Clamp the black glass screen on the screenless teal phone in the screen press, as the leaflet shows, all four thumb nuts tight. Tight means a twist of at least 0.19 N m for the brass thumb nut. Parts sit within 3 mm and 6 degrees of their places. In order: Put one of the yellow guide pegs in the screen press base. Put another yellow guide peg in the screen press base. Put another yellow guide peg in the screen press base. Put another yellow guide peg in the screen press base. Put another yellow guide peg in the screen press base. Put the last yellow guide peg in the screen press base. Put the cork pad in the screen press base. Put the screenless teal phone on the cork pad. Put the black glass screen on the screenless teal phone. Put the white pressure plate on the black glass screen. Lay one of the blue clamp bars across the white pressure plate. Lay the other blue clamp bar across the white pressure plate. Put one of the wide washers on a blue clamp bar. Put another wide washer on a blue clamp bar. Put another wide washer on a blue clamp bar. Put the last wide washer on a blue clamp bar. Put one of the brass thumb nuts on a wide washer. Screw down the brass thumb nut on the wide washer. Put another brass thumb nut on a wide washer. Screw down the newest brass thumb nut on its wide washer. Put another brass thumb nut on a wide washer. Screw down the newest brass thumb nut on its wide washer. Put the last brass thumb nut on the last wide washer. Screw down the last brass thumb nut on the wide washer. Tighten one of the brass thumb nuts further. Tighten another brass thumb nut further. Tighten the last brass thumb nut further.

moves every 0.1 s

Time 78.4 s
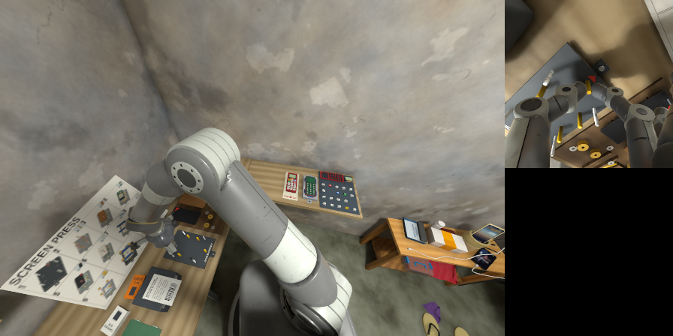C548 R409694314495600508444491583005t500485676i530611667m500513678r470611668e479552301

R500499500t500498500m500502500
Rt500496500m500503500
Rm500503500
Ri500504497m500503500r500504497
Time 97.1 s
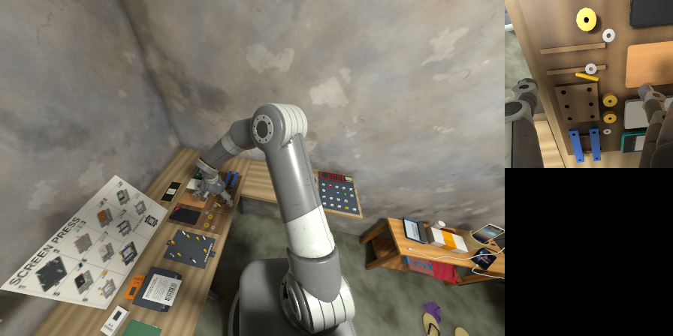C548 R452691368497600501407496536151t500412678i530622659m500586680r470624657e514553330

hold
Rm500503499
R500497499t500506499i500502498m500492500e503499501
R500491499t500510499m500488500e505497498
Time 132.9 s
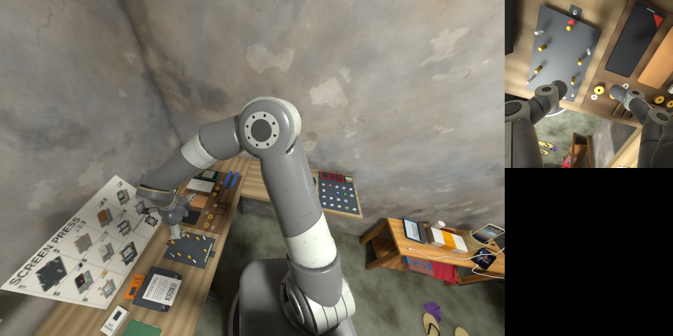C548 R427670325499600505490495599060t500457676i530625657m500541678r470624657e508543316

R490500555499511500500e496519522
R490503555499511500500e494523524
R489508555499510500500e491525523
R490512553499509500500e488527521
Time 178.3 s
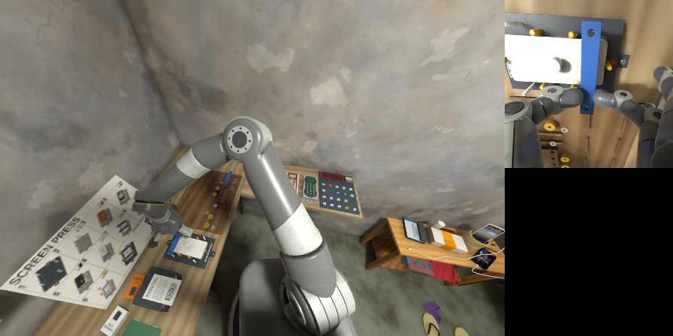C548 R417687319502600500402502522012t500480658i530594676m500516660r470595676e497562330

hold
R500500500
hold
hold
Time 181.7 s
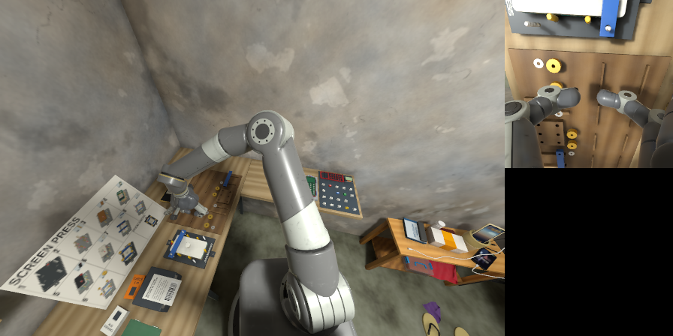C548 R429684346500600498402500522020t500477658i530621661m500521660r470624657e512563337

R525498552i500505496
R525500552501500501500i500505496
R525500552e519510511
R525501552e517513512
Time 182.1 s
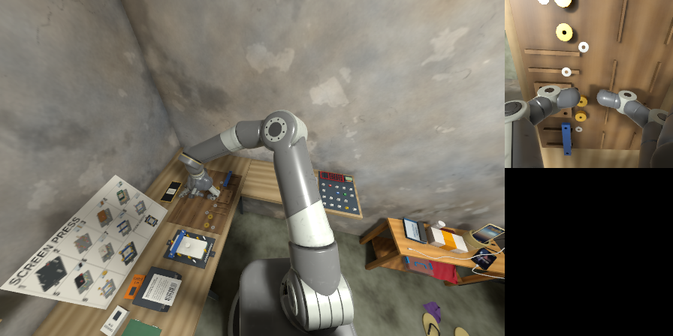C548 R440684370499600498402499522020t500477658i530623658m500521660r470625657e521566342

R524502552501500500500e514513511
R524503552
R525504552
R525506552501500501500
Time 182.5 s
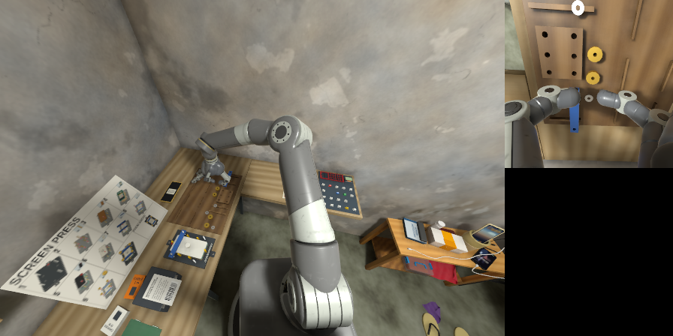C548 R449685390499600499402499522020t500477658i530624657m500521660r470625657e526573347

R523508550
R521510544
R517511536
R512512524502500500500e502517507
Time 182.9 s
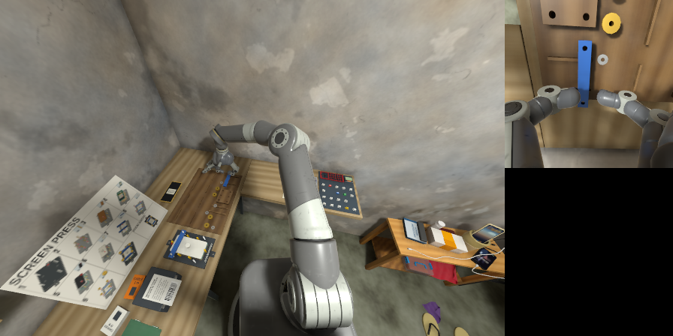C548 R459689411498600499402498522020t500477658i530625657m500521660r470625657e527583351

R506511513
R502506505
hold
hold
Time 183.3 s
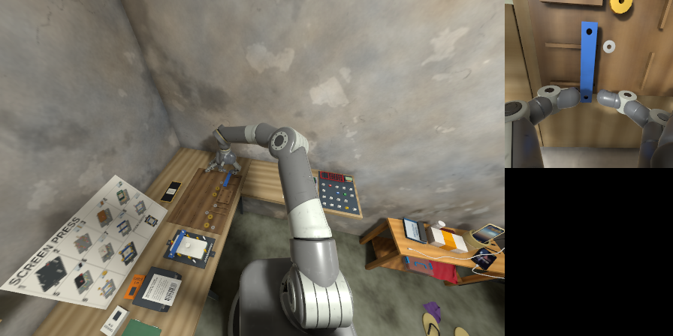C548 R461693417498600500402498521020t500477658i530625657m500521660r470625657e528586352

hold
R501508500
R502515499
R502516499
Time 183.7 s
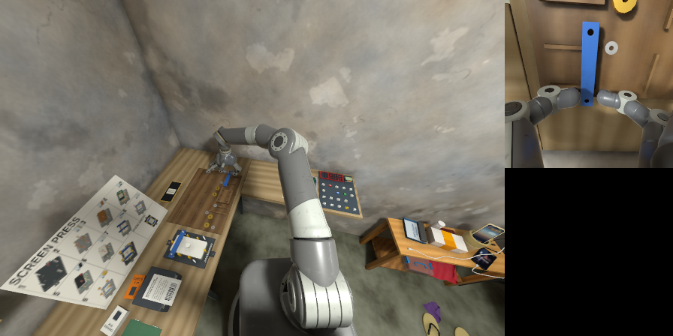C548 R462696416498600500402498521020t500477658i530625657m500521660r470625657e528587353

R501513500t500504500m500495500
R500508500t500505500
R500503500m500495500
R500500500t500504500m500494500
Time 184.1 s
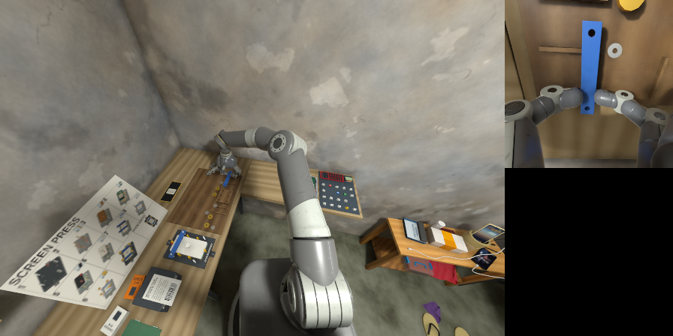C548 R462700416498600500402498521013t500481658i530625657m500517661r470625657e528589353

R500500500t500499500m500499499
Rt500501498i500499501m500495497r500498502
Rt500503497i500495504m500492495r500494505
Rt500505497i500493506m500490495r500493506
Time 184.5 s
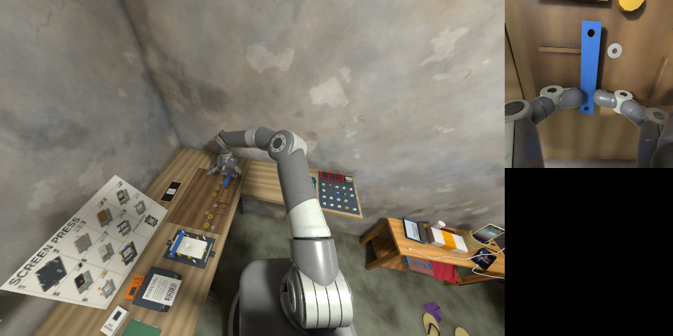C548 R462700416498600500402498521012t500480658i530624657m500516660r470624658e528589353

Ri500493506m500491495r500493506
Rt500506497i500492506m500490495r500492506
R500495500i500492506r500492506
R500488499500499500500i500492506r500492506
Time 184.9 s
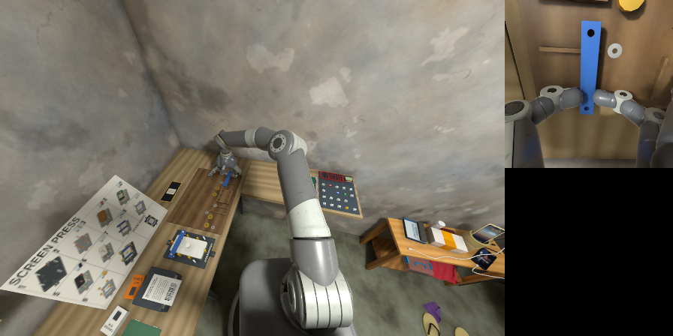C548 R462699416498600500402498521012t500480658i530613666m500515660r470613666e528589353

R499478492500494500500i500492505r500492505
R497472482500487500500
R493472469500476500500e511474491
R491477457499466499500i500495503r500496502e512475490
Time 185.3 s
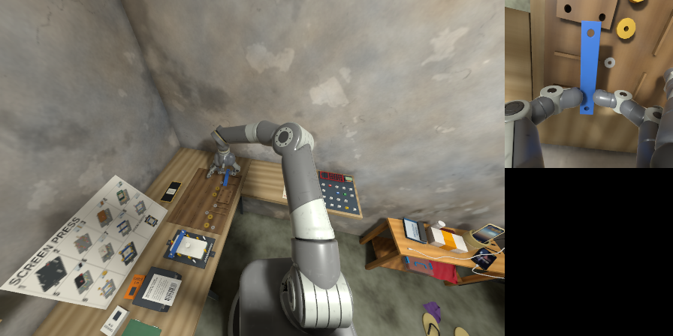C548 R460688408498600500400498500012t500480658i530605671m500515660r470605672e531579350

R490483452500462499500i500494503r500495503e510476489
R489487450500461499500
R490490449499461499500t500507496r500496502
R490492450499461499500i500496502
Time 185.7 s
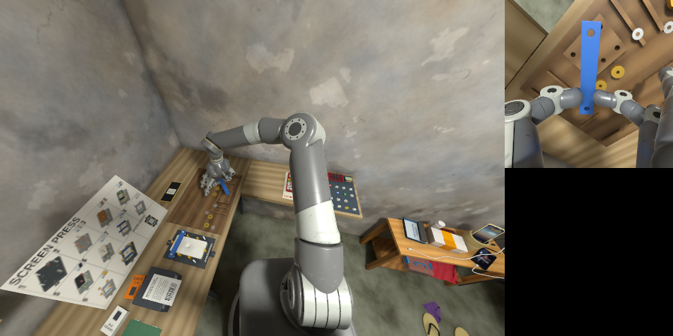C548 R456682386499600500418499443012t500480658i530599674m500515660r470600674e535569345

R490494450499461500500e503488493
R489496449500460500500i500496501r500498501e502491494
R489497449500460499500e499491494
R490497449500461499500e497492494
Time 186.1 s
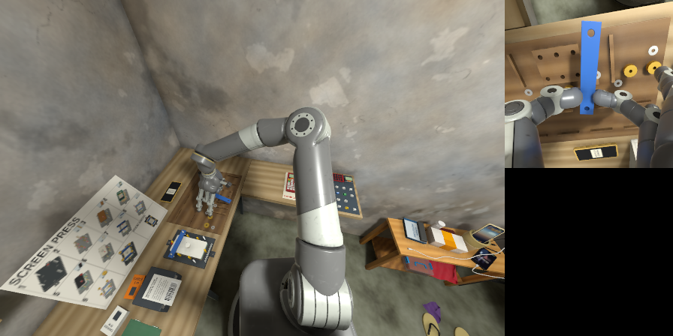C548 R452680364500600501467501406012t500480658i530595676m500515660r470598675e536563341

R490498450499461500500
R490499450499461500500
R489500449500461500500
R489502449500461500500e489498498
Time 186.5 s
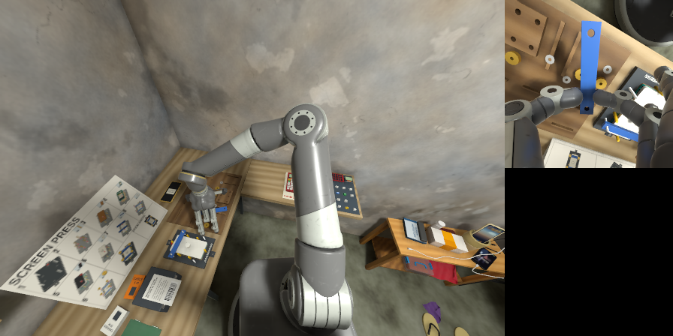C548 R447680341500600501527501404012t500480658i530595676m500515660r470597676e532560339

R490503450500461500500e487501500
R490504450500461500500e484502500
R490505450500461500500e481503500
R490507451499463501500
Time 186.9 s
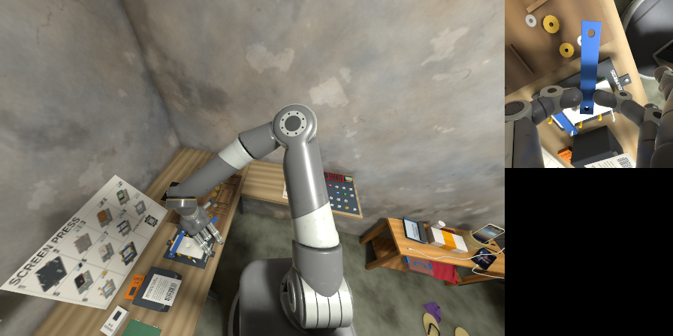C548 R444681321499600502573502432012t500480658i530595676m500515660r470597676e525560338

R491510457499467501500
R493511465499473500500
R495512476500482500500
R498511487500490500500
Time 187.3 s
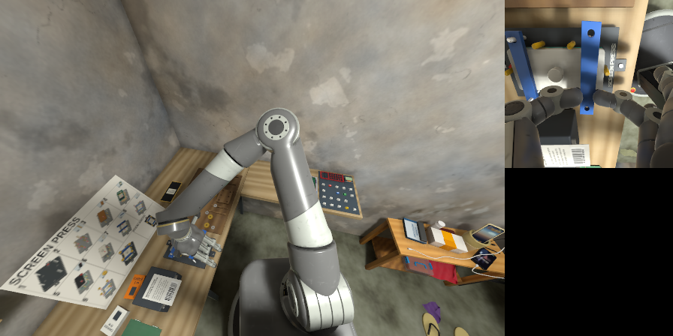C548 R440687303498600501597502475012t500480658i530595676m500515660r470597676e515563338

R500506495
hold
R500500500
hold
hold
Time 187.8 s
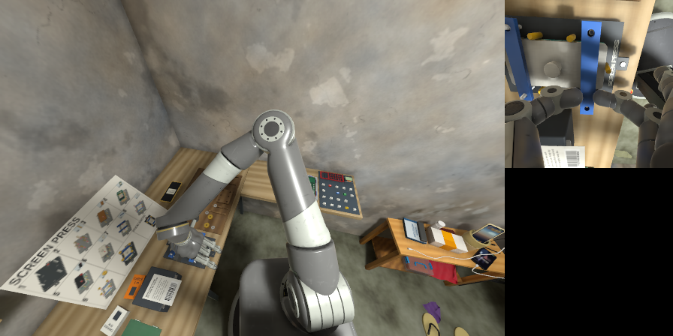C548 R440688301498600500598502478012t500480658i530595676m500515660r470597676e514564338

R501503500
R501506500501500500500
R501507500
R500507500
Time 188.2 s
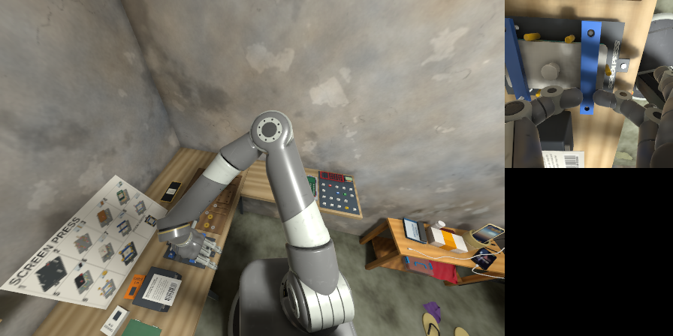C548 R440691301499600501598502478012t500480658i530595676m500515660r470597676e513565338

R500507500
R500507500e497506503
R501507500e497506503
R501506500e497504502
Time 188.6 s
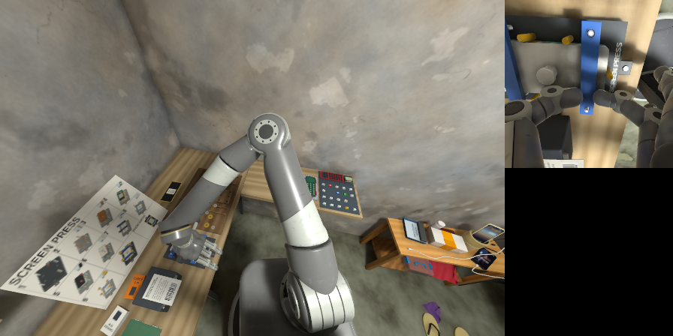C548 R440694301499600501598502478012t500480658i530595676m500515660r470597676e511567339

R500503500e498502500
Re499501500
hold
hold
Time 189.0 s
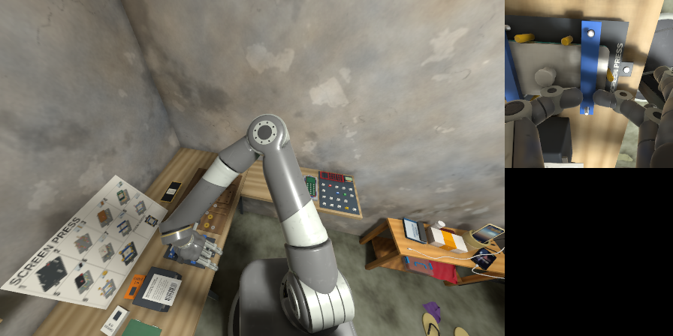C548 R440695301499600501598502478012t500480658i530595676m500515660r470597676e511568340

Rt500505497m500493497r500499500
R500499500t500502499m500498499r500499500
Rt500499500m500501500r500501500
Rt500497500m500502500r500501500
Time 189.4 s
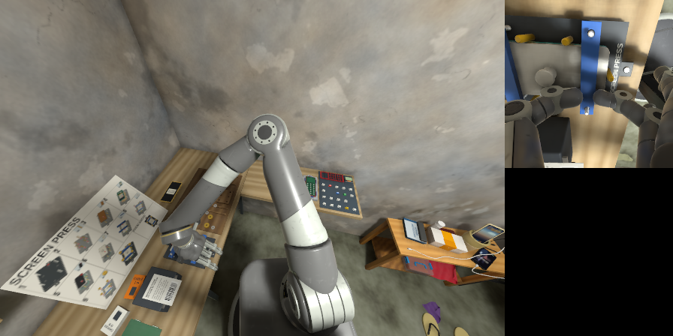C548 R440695301498600501598502478012t500480658i530595676m500516660r470596676e511568340

Rm500503500
Rt500498500i500510495m500504500r500508495
Ri500519489r500515491
Ri500518490r500516490
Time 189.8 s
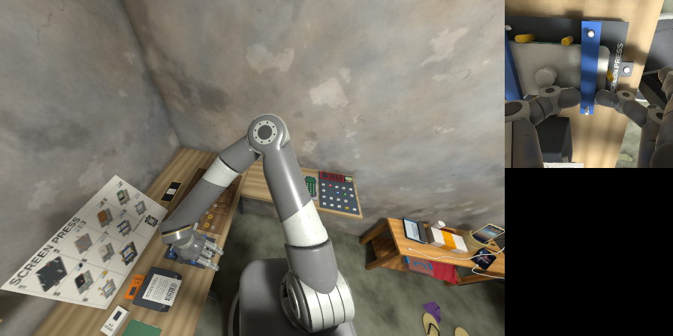C548 R440695301498600501598502478018t500478658i530603671m500519660r470604672e511568340

R500498500i500514491m500501500r500516489
R501491500i500510493r500513490
R501485502500502500500i500509493r500510492
R502484513500508500500i500508494
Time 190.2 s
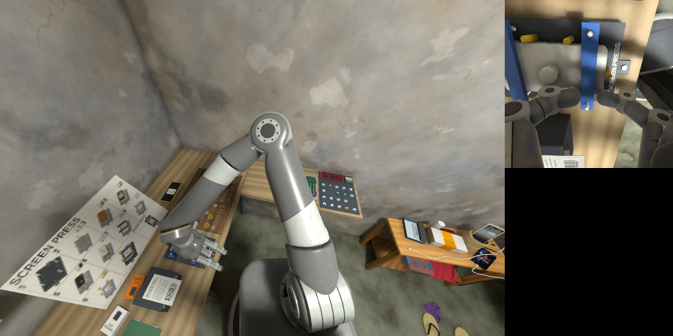C548 R440691302498600501597502477020t500477658i530619661m500520660r470622660e513565339

R503485527500516500500
R504488542500525499500r500501499e523497503
R506492551499531499500r500501499e524501505
R507495555499534499500e522502505
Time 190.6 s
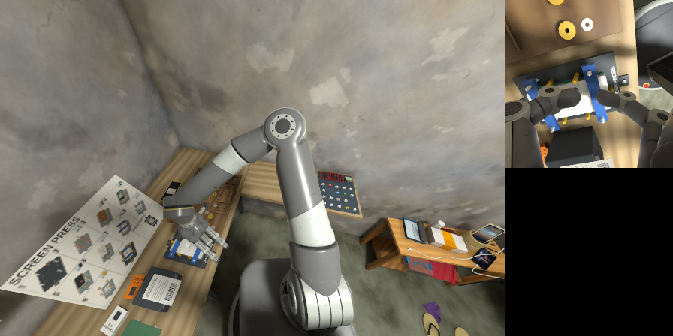C548 R442685319500600501583501444020t500477658i530625657m500520660r470624658e522563340

R507497555500534499500e518502505
R506498555500534500500e514504505
R506499556499534500500e512506506
R507500556499534500500e509508506
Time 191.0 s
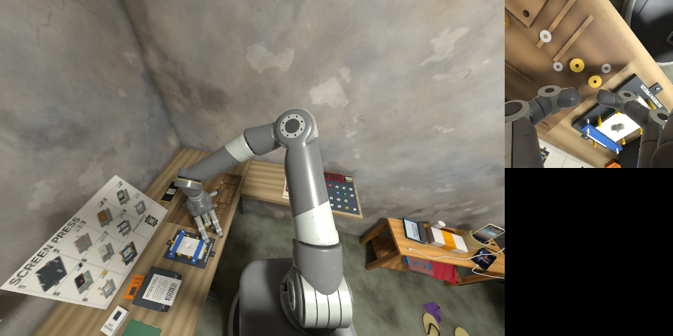C548 R444685344500600499542499409020t500477658i530625657m500520660r470625657e529565343

R507501555500534500500e506509506
R506502555500534500500e504511507
R507503556500534500500e502513508
R507505555500533500500e500515508
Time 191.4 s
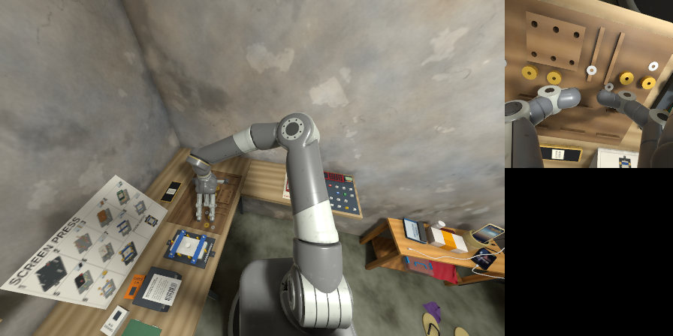C548 R447685369500600497490497401020t500477658i530625657m500520660r470625657e531571346

R507506554500533500500e497516508
R507508554500533500500e495518509
R507510553500533500500e493521509
R505513546501528501500e493522509
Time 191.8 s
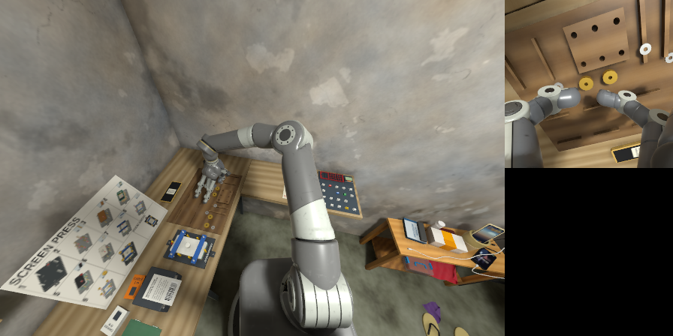C548 R450689393499600496441496419020t500477658i530625657m500520660r470625657e529580350

R504515537501522501500
R502515524501514500500
R501513512501508500500
R500507504
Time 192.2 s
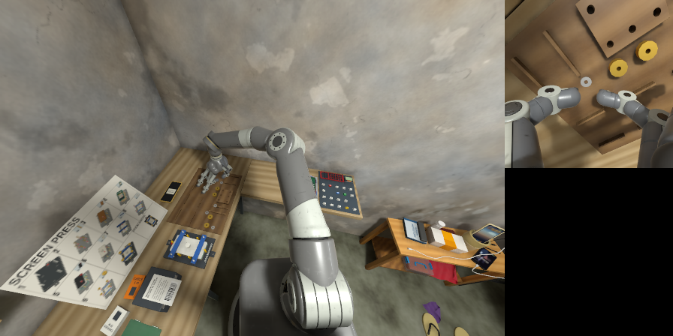C548 R451695404497600497423496436020t500477658i530625657m500520660r470625657e526587353

hold
hold
R501509499
R502517498
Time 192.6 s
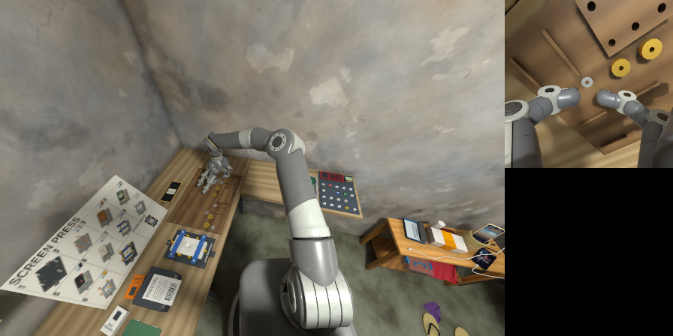C548 R451697405497600497423496436020t500477658i530625657m500520660r470625657e526588353

R501518499
R500513500
R500507499
hold
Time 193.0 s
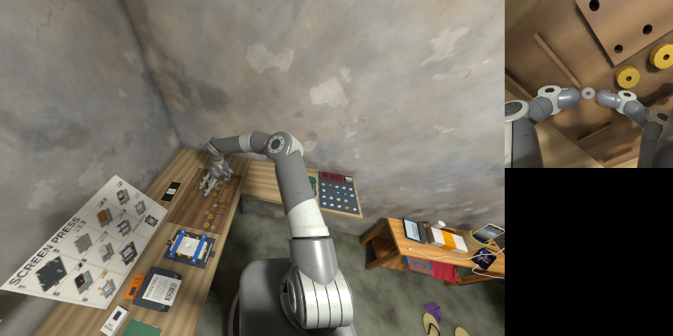C548 R452703404497600497423496436019t500477657i530625657m500520660r470625657e525591354

hold
Rt500504501m500495500
R499501500
Rt500504501m500495500
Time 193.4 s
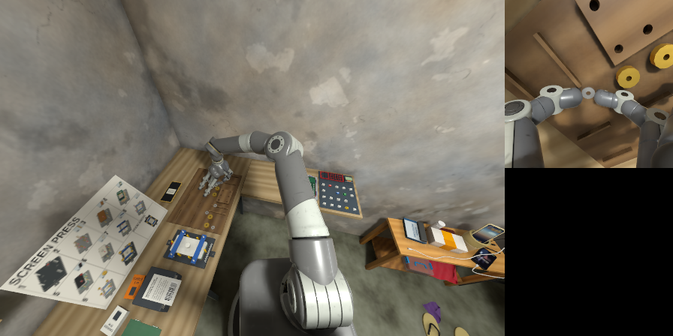C548 R451703405497600498423497436014t500480658i530625657m500517660r470625657e525591354

Rt500504500m500495500
Rm500495500
Rt500499500m500498499
Rt500501499i500498502m500496497r500496503
Rt500502498i500494505m500495496r500493506
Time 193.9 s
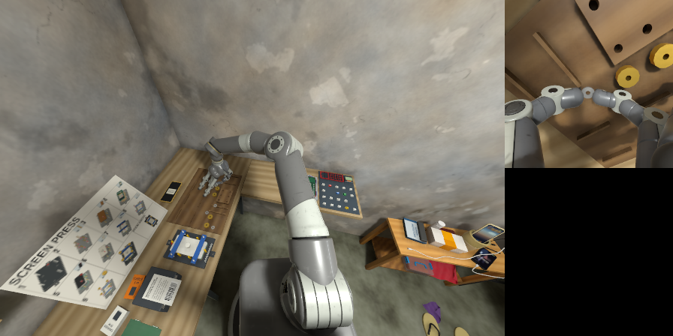C548 R451703404497600498423496436010t500481658i530624657m500515661r470624658e525591354

Rt500503499i500491507m500494497r500493506
Ri500492507r500492506
Ri500492506r500492506
Ri500492506r500492506
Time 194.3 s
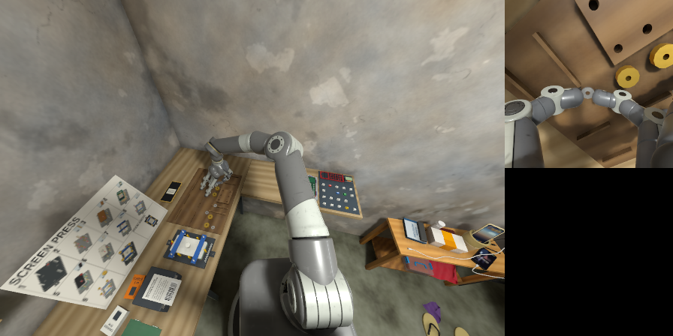C548 R451703404497600498423497436010t500481658i530615665m500514660r470615665e525591354

Rr500492505
R500501500i500494504r500492505
R501497500
R501491500t500504498r500492505
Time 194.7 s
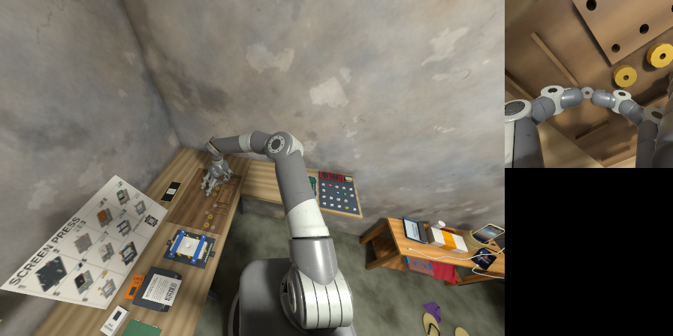C548 R451702404497600497423495436010t500481658i530610669m500514660r470609669e526591354

R499479497i500496502r500493504
R496469491
R490466476i500497502r500496502e505475491
R484469463500500500500i500495502
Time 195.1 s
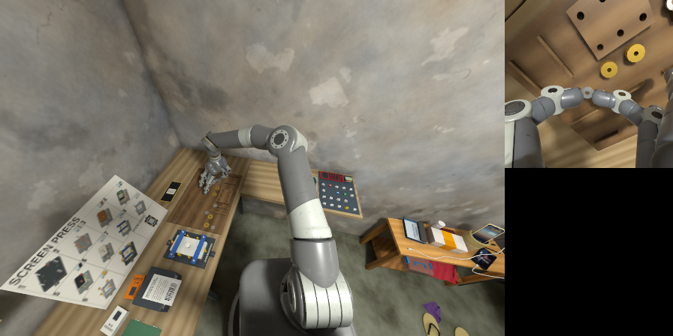C548 R449691399497600498423496436010t500481658i530606671m500514660r470602673e527582351

R481475455
R479481450499500500500
R478487448i500498501
R477490448499500501500e493486491
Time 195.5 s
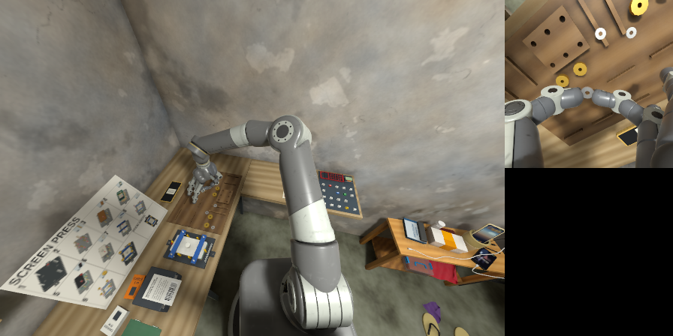C548 R440682377497600498423496436010t500481658i530601673m500514660r470600674e525571345

R477494448
R478496447498500501500
R477498447
R477501447
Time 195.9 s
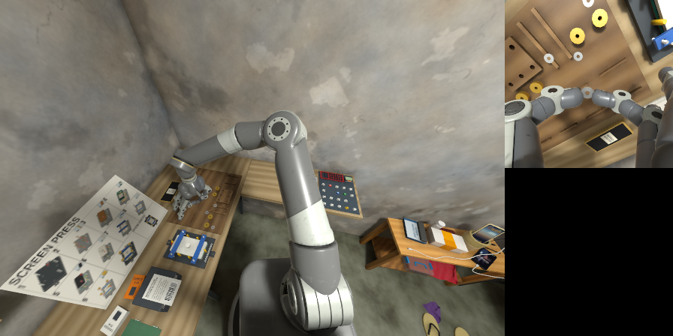C548 R431680357495600497423494437010t500481658i530600674m500514660r470600674e520566341

R478504448e481498494
R478506450499500501500
R481510456
R485513464
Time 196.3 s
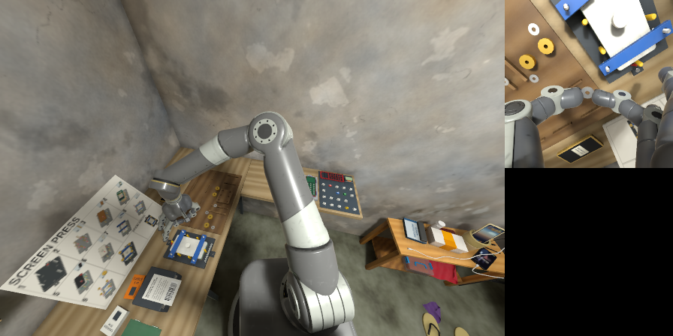C548 R421683331495600496423494437010t500481658i530600674m500514660r470600674e510565338

R490514477
R495512489
R499507496
hold
